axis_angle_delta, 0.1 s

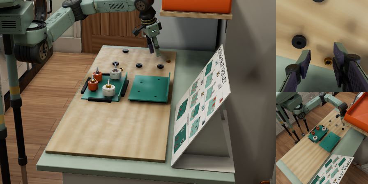R 748 210 85, 25 17 -95, -32 94 8, 37. Base. Camera 617 -1782 796, 2 91 -42, 100 -2 2

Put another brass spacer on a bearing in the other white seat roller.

position: 3.1 3.1 -1.3; rotation: 0.15 -0.30 -0.94 7.4
base: 0.0 0.0 0.0
